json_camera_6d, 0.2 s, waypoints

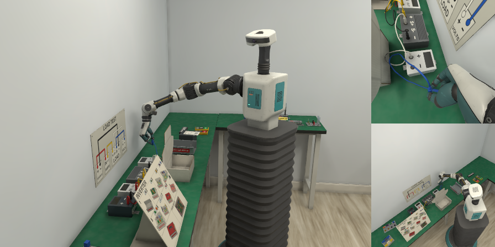R -224 122 2254, 47 82 32, -67 57 -48, 1, tips 14 35 124, 16 56 126, 7 45 63, -10 43 56, -22 42 51. Base. Camera 920, -1 -96 -30
{"arm": {"position": [-0.224, 0.122, 2.254], "rotation": [0.579, -0.016, -0.815, -0.667, 0.566, -0.485], "gripper": 0.001, "thumb": [0.014, 0.035, 0.124], "index": [0.016, 0.056, 0.126], "middle": [0.007, 0.045, 0.063], "ring": [-0.010, 0.043, 0.056], "little": [-0.022, 0.042, 0.051]}, "base": [0.000, 0.000, 0.000]}

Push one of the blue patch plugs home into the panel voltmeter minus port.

{"arm": {"position": [-0.224, 0.138, 2.225], "rotation": [0.575, -0.152, -0.804, -0.691, 0.435, -0.577], "gripper": 0.000, "thumb": [0.016, 0.046, 0.121], "index": [0.018, 0.046, 0.123], "middle": [0.007, 0.045, 0.063], "ring": [-0.010, 0.043, 0.056], "little": [-0.022, 0.042, 0.050]}, "base": [0.000, 0.000, 0.000]}
